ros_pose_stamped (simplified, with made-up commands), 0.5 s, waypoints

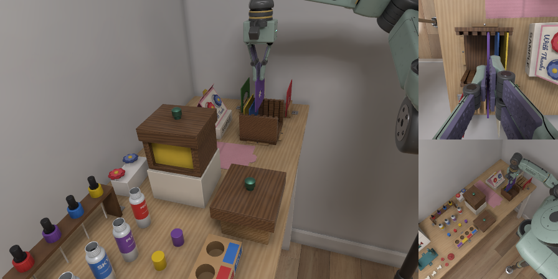R 601 -251 204, 0 7 -100, 100 -1 0, 2. Base. Camera 426 545 497, 35 -77 -53, -93 -36 -9
pose: {position: {x: 0.6014, y: -0.2507, z: 0.2043}, orientation: {x: -0.709, y: -0.705, z: -0.023, w: 0.024}}
gripper: {position: 0.0022}
base: {forward: 0.0000, left: 0.0000, turn_left: 0.000}

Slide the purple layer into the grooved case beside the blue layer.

pose: {position: {x: 0.6014, y: -0.2508, z: 0.1808}, orientation: {x: -0.709, y: -0.705, z: -0.023, w: 0.024}}
gripper: {position: 0.0004}
base: {forward: 0.0000, left: 0.0001, turn_left: 0.000}
